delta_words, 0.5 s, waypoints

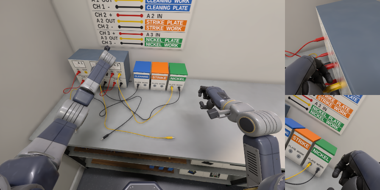R 271 402 358, -15 87 47, 0 -48 88, 10, tips 17 29 107, 18 65 108, 6 44 74, -10 40 66, -21 40 59. L -276 466 636, 6 89 45, 100 -4 -6, 8, tips 18 -31 107, 18 -64 108, 6 -44 73, -10 -41 63, -21 -39 57. Base. Head 0 46. Camera 582, 0 72 70, 100 0 0

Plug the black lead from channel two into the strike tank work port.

R left 32 down 11 near 5 tipnear 2 ccw 4 tipleft 1 open 1t500500500i500500500m500500500r500500500l500500499 L left 4 up 19 near 25 tipnear 1 cw 1 tipleft 1 open 2t500502500i500499500m500500501r500501502l501500503 B500500500 E500500
